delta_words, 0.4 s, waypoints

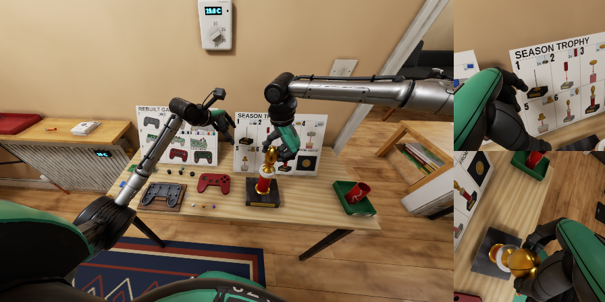R 151 359 356, -35 93 11, 89 36 -27, 41, tips 15 18 125, 24 74 125, 6 74 126, -10 43 56, -22 42 51. L 19 350 458, 58 81 -6, -10 0 -99, 59, tips 15 4 124, 15 -96 125, 6 -44 74, -10 -40 66, -21 -39 59. Base. Camera 630, -1 70 72, 100 1 0

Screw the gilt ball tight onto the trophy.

R down 1 tipnear 1 cw 8 close 15t503516497i499493499m500493498r500500500l500500500 L right 0 close 1t500500500i500500500m500500499r500500500l500500499 B500500500
